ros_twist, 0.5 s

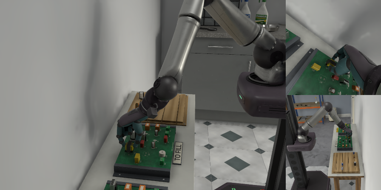R 535 292 47, 2 0 -100, 100 0 2, 13, tips 15 27 124, 15 64 125, 6 46 62, -10 43 56, -22 42 51. Base. Camera 347 1111 586, 15 -91 -39, -99 -17 -1

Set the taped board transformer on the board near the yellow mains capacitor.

twist: {linear: {x: 0.000, y: 0.001, z: -0.014}, angular: {x: 0.00, y: 0.02, z: 0.00}}
gripper: {position: 0.000}
thumb: {thumb_x: 0.000, thumb_y: 0.000, thumb_z: 0.000}
index: {index_x: 0.000, index_y: 0.000, index_z: 0.000}
middle: {middle_x: 0.000, middle_y: 0.000, middle_z: 0.000}
ring: {ring_x: 0.000, ring_y: 0.000, ring_z: 0.000}
little: {little_x: 0.000, little_y: 0.000, little_z: 0.000}
cmd_vel: {linear: {x: 0.000, y: 0.000}, angular: {z: 0.000}}
